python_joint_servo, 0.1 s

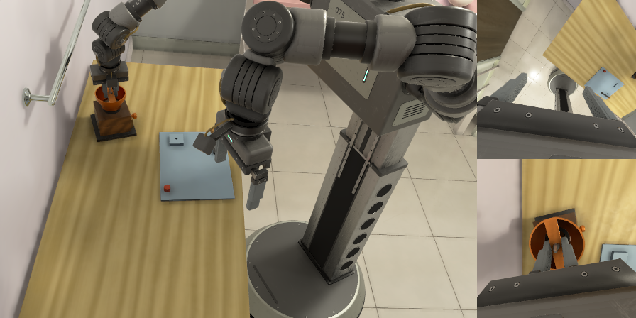R joints 84 38 -131 53 -55 11 -149, 572 -546 148, -2 -20 -98, -99 13 0, 21. L joints 133 19 -130 81 -74 43 143, 581 252 554, 0 0 -100, 0 -100 0, 110. Torso joints 885. Base. Camera 921 727 1194, -41 -57 -71, -87 48 11
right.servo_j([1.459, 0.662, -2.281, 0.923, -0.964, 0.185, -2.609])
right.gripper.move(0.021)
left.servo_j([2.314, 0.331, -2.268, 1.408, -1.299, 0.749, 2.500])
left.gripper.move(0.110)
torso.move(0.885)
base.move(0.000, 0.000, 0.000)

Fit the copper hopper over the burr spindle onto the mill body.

right.servo_j([1.447, 0.658, -2.280, 0.914, -0.955, 0.185, -2.608])
right.gripper.move(0.000)
left.servo_j([2.314, 0.332, -2.267, 1.409, -1.299, 0.748, 2.500])
